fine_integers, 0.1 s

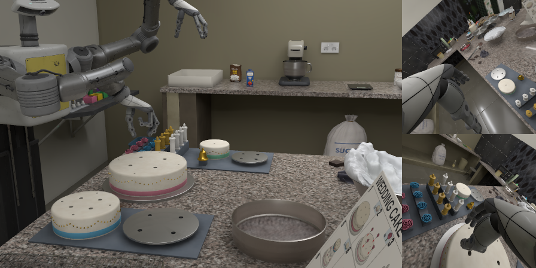R 513 2 152, 0 1 -100, 77 64 1, 38, tips 14 23 135, 25 78 135, 6 78 135, -11 43 72. L 536 412 475, -1 0 -100, -100 0 1, 104, tips 9 10 133, 25 -112 135, 6 -113 135, -11 -113 131. Base. Camera 1236 -1307 547, -34 90 -26, 94 35 -1
51255,227,15231,-13337,-28415,-142,3834,1404,2335,13468,2517,7792,13511,646,7785,13522,-1051,4314,7160,53576,41228,47477,22192,-22183,-102,10370,877,990,13310,2491,-11247,13484,647,-11257,13531,-1139,-11329,13127,0,0,0

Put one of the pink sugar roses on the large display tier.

50770,491,15493,-13366,-28477,-130,3828,1417,2356,13468,2569,7823,13563,643,7778,13526,-1050,4313,7188,52926,41582,47654,22204,-22199,6,10370,877,990,13309,2490,-11246,13485,646,-11256,13531,-1139,-11328,13127,-4654,1595,549
